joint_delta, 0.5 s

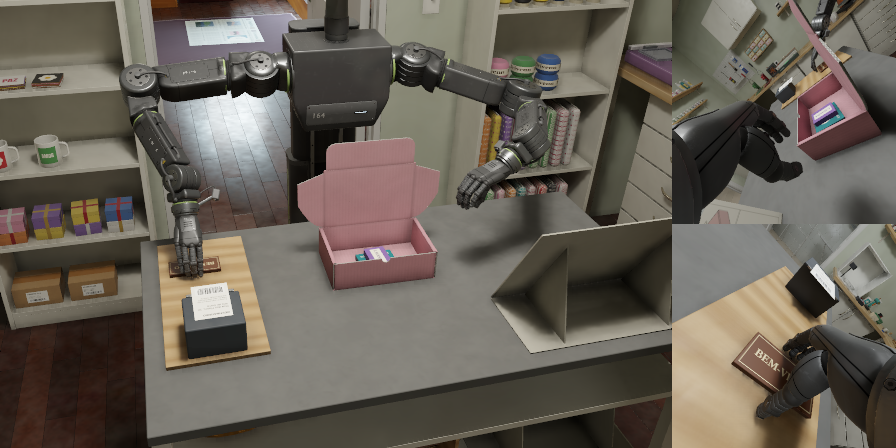R joints 59 92 -90 113 48 -30 45, 431 -426 23, 2 0 -100, 100 2 2, 77, tips 13 -5 105, 18 84 106, 4 84 106, -11 85 103, -23 83 89. L joints 64 62 -64 93 126 -58 -61, 525 213 165, 8 -33 -94, -24 91 -34, 36, tips 12 -15 104, 18 -63 105, 3 -64 106, -11 -64 102, -23 -66 92. Torso joints 751. Base. Camera 1842 -432 975, -83 20 -52, 23 97 1

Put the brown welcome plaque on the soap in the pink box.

R500500500500500500500471t500516500i500485500m500485500r500484500l500486503 Lt500499500m500500499l500500500 B500500500
